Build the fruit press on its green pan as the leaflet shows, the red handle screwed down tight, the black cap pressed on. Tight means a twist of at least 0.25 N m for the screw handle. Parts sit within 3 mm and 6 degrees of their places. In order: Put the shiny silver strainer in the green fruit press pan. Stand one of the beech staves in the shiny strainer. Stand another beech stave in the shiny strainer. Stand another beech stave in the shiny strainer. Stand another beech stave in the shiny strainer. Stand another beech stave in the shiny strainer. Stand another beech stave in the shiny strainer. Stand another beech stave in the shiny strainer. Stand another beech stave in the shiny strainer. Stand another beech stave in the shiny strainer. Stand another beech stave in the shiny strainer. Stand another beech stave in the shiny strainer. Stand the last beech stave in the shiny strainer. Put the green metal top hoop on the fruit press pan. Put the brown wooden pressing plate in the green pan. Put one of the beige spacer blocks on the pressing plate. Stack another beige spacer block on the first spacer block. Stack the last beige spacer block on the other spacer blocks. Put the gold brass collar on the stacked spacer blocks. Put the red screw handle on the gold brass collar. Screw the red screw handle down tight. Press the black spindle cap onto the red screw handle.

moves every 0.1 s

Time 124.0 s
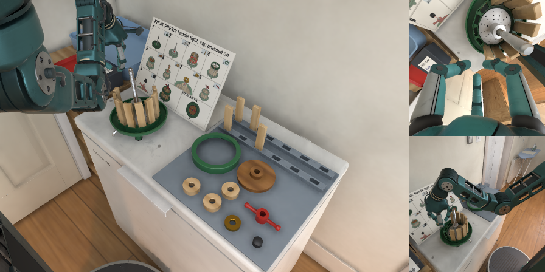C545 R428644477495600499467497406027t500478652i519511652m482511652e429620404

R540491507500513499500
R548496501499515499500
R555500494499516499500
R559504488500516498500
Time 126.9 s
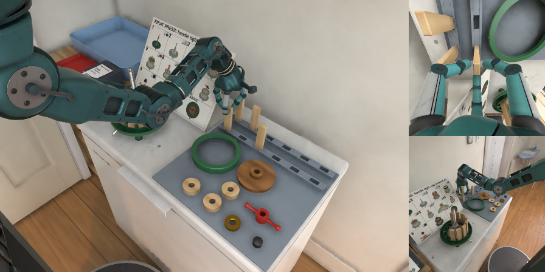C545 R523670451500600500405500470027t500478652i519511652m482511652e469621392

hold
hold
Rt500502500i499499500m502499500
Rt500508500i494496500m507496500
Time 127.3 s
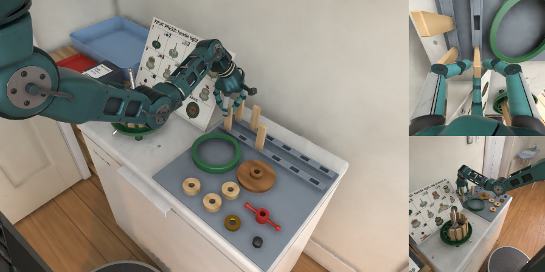C545 R523671451500600500405500470025t500479652i518511652m482510652e469622391

Rt500507500i495497500m505497500
Rt500504499i495497498m505497498
Rt500501500i499500500m502499500
Rt500502500i497498500m503498500
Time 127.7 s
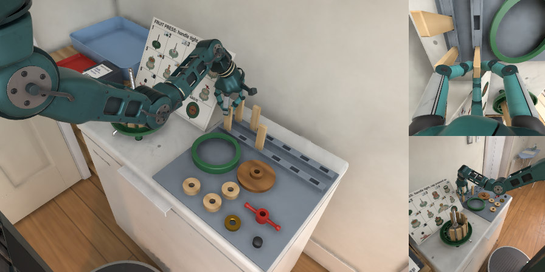C545 R523671451500600500405500470014t500484652i514508652m488507652e469622391

Rt500499500i502501501
Rt500501499i499499499m501499499
Rt500505498i495497497m504497497
Rt500505498
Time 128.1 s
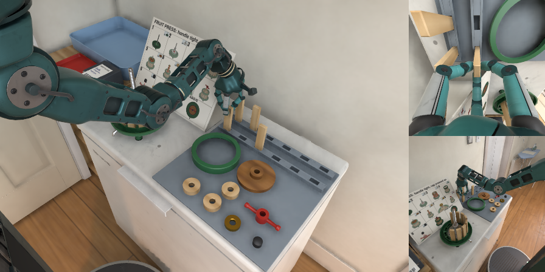C545 R523671451500600500405500470011t500486652i513508651m490506651e469622391

Rt500503499i496498498
R500498500t500504499i495497498m504498498
R500490500t500504498i494497497
R500480500t500505498i493496497m505497498
R498477500
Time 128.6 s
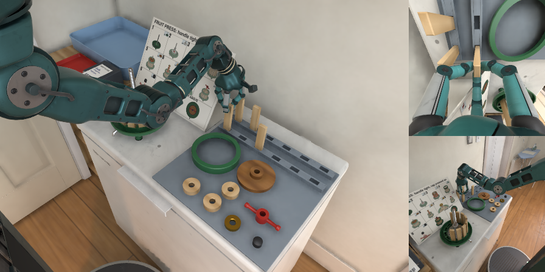C545 R523667451500600500405500470010t500486652i513507651m490506651e470621392

R495477499499500500500m505497497
R486477499498500500500t500506498
R476476499498500500500t500506497m506497497
R464479504498499501500i492496496m506497497
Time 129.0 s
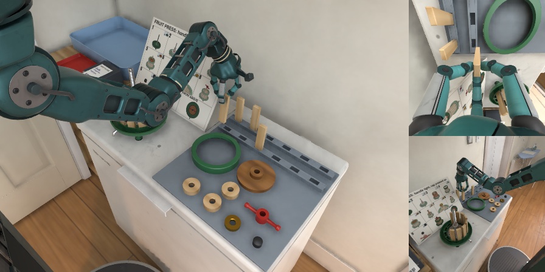C545 R518657451501600499405500470009t500487652i513507652m491505651e467621393

R456483511498499501500t500507496i491495495m507496496
R451490520
R448495527
R448499531500499500500i491495495
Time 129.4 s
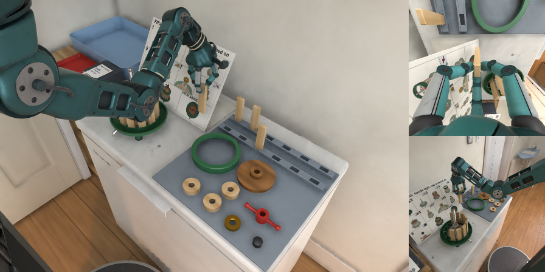C545 R498652458500600497405499469009t500487651i513507651m491505651e458621398

R449501533
R450503533501499500500
R450504532
R451505528501499500500
